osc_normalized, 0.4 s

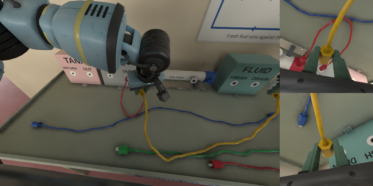R 556 -537 121, 35 -15 -92, 38 93 -1, 28. L 481 39 145, 34 17 -92, -41 91 2, 28. Base. Head 6 45. Camera 178 9 440, 70 8 -71, 11 -99 0

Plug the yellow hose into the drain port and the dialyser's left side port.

[0.195, -0.009, -0.165, 0.002, -0.008, 0.363, 1.00, 0.411, -0.374, -0.238, -0.013, 0.000, -0.366, 1.00, 0.000, 0.000, 0.000, 0.000, 0.000]
